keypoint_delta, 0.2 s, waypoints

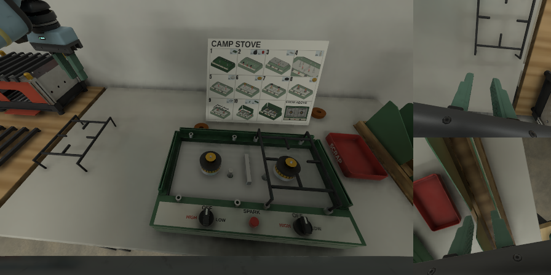R 646 271 276, 0 100 0, 98 0 -22, 28. L -395 238 460, 1 100 1, -98 1 22, 28. Base. Head 0 49. Camera 1320, 0 76 65, 100 0 0

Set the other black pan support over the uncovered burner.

R499499499500500501500501501 L499500500 B505481544 E501500
